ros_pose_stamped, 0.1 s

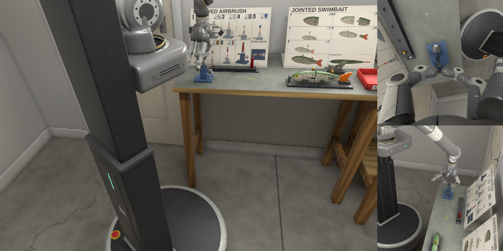R 509 210 927, -4 -1 -100, -94 -35 4, 6, tips 0 -17 157, 30 123 158, 0 12 160, -30 121 160. Base. Camera -343 -645 1471, 51 60 -62, 73 -68 -7
pose: {position: {x: 0.5087, y: 0.2099, z: 0.9272}, orientation: {x: 0.822, y: -0.569, z: -0.014, w: 0.017}}
gripper: {position: 0.0058}
thumb: {thumb_x: 0.0000, thumb_y: -0.0167, thumb_z: 0.1573}
index: {index_x: 0.0303, index_y: 0.1229, index_z: 0.1584}
middle: {middle_x: 0.0000, middle_y: 0.0124, middle_z: 0.1596}
ring: {ring_x: -0.0303, ring_y: 0.1214, ring_z: 0.1600}
base: {forward: 0.0000, left: 0.0000, turn_left: 0.000}

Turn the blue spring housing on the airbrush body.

pose: {position: {x: 0.5087, y: 0.2100, z: 0.9269}, orientation: {x: 0.808, y: -0.589, z: -0.014, w: 0.017}}
gripper: {position: 0.0000}
thumb: {thumb_x: 0.0000, thumb_y: -0.0124, thumb_z: 0.1551}
index: {index_x: 0.0303, index_y: 0.1155, index_z: 0.1644}
middle: {middle_x: 0.0000, middle_y: 0.0055, middle_z: 0.1556}
ring: {ring_x: -0.0303, ring_y: 0.1135, ring_z: 0.1663}
base: {forward: 0.0002, left: 0.0000, turn_left: 0.000}
